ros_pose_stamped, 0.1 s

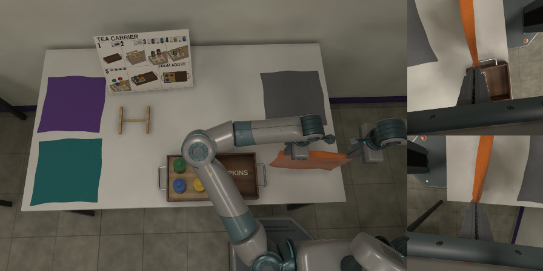R 435 -122 293, 0 0 -100, 100 -5 0, 2. L 451 114 292, 0 0 -100, -100 5 0, 2. Base. Camera 141 436 1417, 32 0 -95, -1 -100 0
right_pose: {position: {x: 0.4349, y: -0.1223, z: 0.2927}, orientation: {x: -0.726, y: -0.688, z: 0.001, w: 0.002}}
right_gripper: {position: 0.0020}
left_pose: {position: {x: 0.4510, y: 0.1137, z: 0.2924}, orientation: {x: 0.688, y: -0.725, z: -0.001, w: 0.001}}
left_gripper: {position: 0.0020}
base: {forward: 0.0000, left: 0.0000, turn_left: 0.000}

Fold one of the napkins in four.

right_pose: {position: {x: 0.4471, y: -0.1235, z: 0.2802}, orientation: {x: -0.726, y: -0.688, z: 0.001, w: 0.001}}
right_gripper: {position: 0.0043}
left_pose: {position: {x: 0.4633, y: 0.1136, z: 0.2798}, orientation: {x: 0.688, y: -0.725, z: -0.001, w: 0.000}}
base: {forward: 0.0000, left: 0.0000, turn_left: -0.001}
